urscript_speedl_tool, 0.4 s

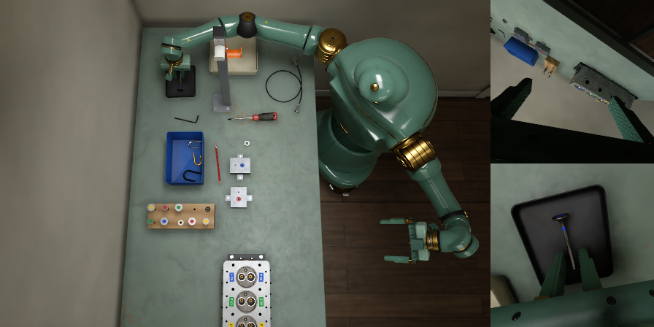R -274 1406 722, -4 100 -4, -100 -4 -4, 20. L 459 1231 47, -85 53 4, 13 29 -95, 110. Base. Camera 1447, 0 97 24, 100 0 0

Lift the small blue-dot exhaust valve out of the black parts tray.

speedl(in_tool([-0.011, -0.005, 0.044, 0.00, 0.00, 0.01]), a=5) # right
rq_move(209) # right
speedl(in_tool([0.000, 0.000, 0.000, 0.00, 0.00, 0.00]), a=5) # left
rq_move(0) # left
set_base([0.000, 0.000, 0.000])
